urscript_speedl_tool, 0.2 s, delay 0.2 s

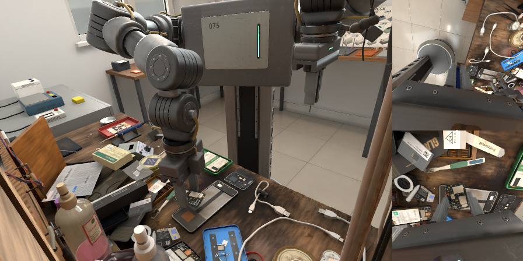R -60 378 408, 1 100 0, 44 0 90, 43. L 234 207 492, 0 100 0, -73 0 -69, 8. Base. Camera 425, -5 47 88, 99 11 0

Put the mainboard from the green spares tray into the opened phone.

speedl(in_tool([-0.020, -0.036, 0.005, 0.00, 0.02, 0.44]), a=5) # right
rq_move(169) # right
speedl(in_tool([0.000, 0.000, 0.000, 0.00, 0.00, 0.00]), a=5) # left
rq_move(255) # left
set_base([0.000, 0.000, 0.00])
